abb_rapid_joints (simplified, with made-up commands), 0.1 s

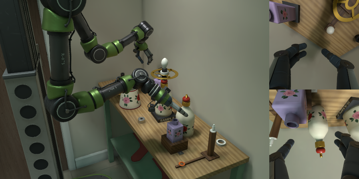R joints -20 -15 113 -49 -66 -61, 517 -152 178, 68 18 -71, -26 97 0, 108, tips 0 -63 146, 12 62 147, -12 62 147. L joints 19 15 94 -34 -107 -78, 543 429 200, 26 0 -97, -59 79 -16, 38, tips 0 28 146, 12 -27 147, -12 -27 147. Torso joints 698. Base. Camera 90 -1108 792, 21 87 -44, 97 -25 -3
T_ROB_R: MoveAbsJ [-20.0,-15.1,113.0,-48.7,-66.4,-60.7], v10, fine, tool0;
T_ROB_R: g_MoveTo 107.6;
T_ROB_R: Set_thumb [0.0,-63.0,145.6];
T_ROB_R: Set_index [11.5,61.6,146.6];
T_ROB_R: Set_middle [-11.5,61.9,146.7];
T_ROB_L: MoveAbsJ [18.8,15.4,94.3,-34.3,-107.1,-77.8], v10, fine, tool0;
T_ROB_L: g_MoveTo 38.5;
T_ROB_L: Set_thumb [0.0,28.3,145.5];
T_ROB_L: Set_index [11.5,-27.3,146.6];
T_ROB_L: Set_middle [-11.5,-27.4,146.6];
Set_torso [698.1];
Set_base [0.0,0.0,0.0];

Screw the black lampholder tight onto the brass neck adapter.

T_ROB_R: MoveAbsJ [-21.8,-14.5,111.9,-48.9,-68.1,-59.8], v80, fine, tool0;
T_ROB_R: g_MoveTo 108.0;
T_ROB_R: Set_thumb [0.0,-63.0,145.7];
T_ROB_R: Set_index [11.5,61.5,146.5];
T_ROB_R: Set_middle [-11.5,62.0,146.7];
T_ROB_L: MoveAbsJ [26.9,16.2,87.8,-32.9,-106.1,-73.2], v400, fine, tool0;
T_ROB_L: g_MoveTo 38.6;
T_ROB_L: Set_thumb [0.0,28.2,145.6];
T_ROB_L: Set_index [11.5,-27.1,146.5];
T_ROB_L: Set_middle [-11.5,-27.5,146.5];
